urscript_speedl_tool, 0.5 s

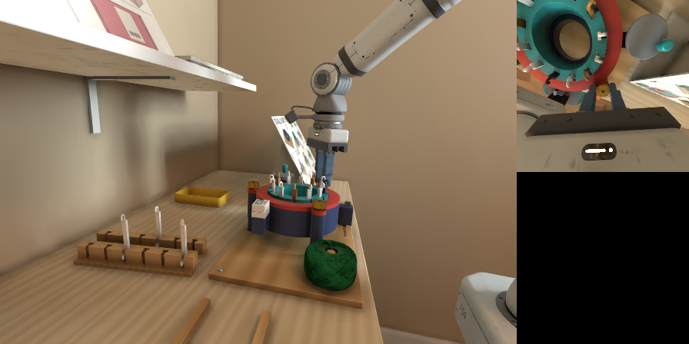R 158 155 632, 0 100 0, -24 0 97, 24. Base. Camera 1060, 1 22 98, 100 -3 0

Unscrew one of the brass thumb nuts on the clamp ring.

speedl(in_tool([0.000, 0.000, 0.000, 0.00, 0.00, -2.15]), a=5)
rq_move(255)
set_base([0.000, 0.000, 0.000])
